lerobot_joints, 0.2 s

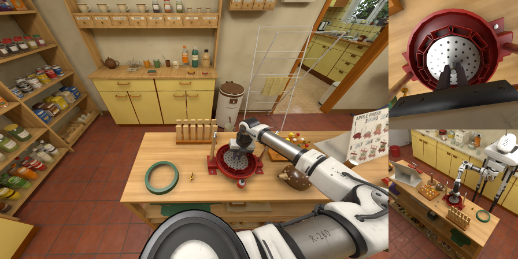R joints 83 94 -101 110 -89 78 30, 649 -227 78, 0 1 -100, -7 -100 -1, 15. Torso joints 670. Base. Head 0 44. Camera 252 0 665, 72 0 -69, 0 -100 0
{"j1.pos": 83.4, "j2.pos": 94.5, "j3.pos": -100.5, "j4.pos": 110.0, "j5.pos": -88.9, "j6.pos": 78.4, "j7.pos": 30.3, "grip.pos": 14, "t1.pos": 670.1, "forward.pos": 0.0, "left.pos": 0.0, "turn_left.pos": 0.0, "pan.pos": 0.0, "tilt.pos": 44.0}

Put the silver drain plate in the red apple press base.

{"j1.pos": 83.3, "j2.pos": 94.0, "j3.pos": -101.2, "j4.pos": 109.9, "j5.pos": -89.5, "j6.pos": 77.9, "j7.pos": 30.4, "grip.pos": 6, "t1.pos": 670.2, "forward.pos": 0.0, "left.pos": -0.1, "turn_left.pos": 0.0, "pan.pos": 0.0, "tilt.pos": 44.0}
